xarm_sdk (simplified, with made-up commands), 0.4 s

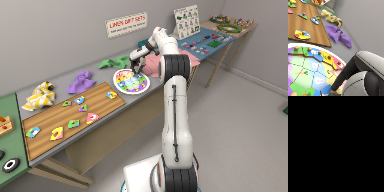R 738 -51 46, 2 6 -100, 31 95 6, 0, tips 22 52 176, 23 80 178, 9 64 89, -15 61 80, -31 59 72. Base. Camera 18 131 583, 64 -21 -74, -31 -95 0
arm.set_servo_cartesian([738.3, -50.8, 46.1, 176.5, 0.4, 161.6])
arm.set_gripper_position(0)
arm.move_thumb(21.9, 51.9, 175.8)
arm.move_index(22.7, 80.4, 178.0)
arm.move_middle(9.5, 64.2, 88.8)
arm.move_ring(-14.7, 61.0, 79.6)
arm.move_little(-31.1, 59.2, 72.3)
base.move(0.0, 0.0, 0.0)

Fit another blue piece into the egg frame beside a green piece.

arm.set_servo_cartesian([739.4, -52.0, 43.7, 176.5, 0.4, 161.6])
arm.move_thumb(22.7, 59.8, 173.6)
arm.move_index(23.9, 71.9, 175.2)
arm.move_middle(9.4, 64.2, 88.5)
arm.move_ring(-15.0, 61.5, 79.0)
arm.move_little(-30.0, 58.7, 72.7)
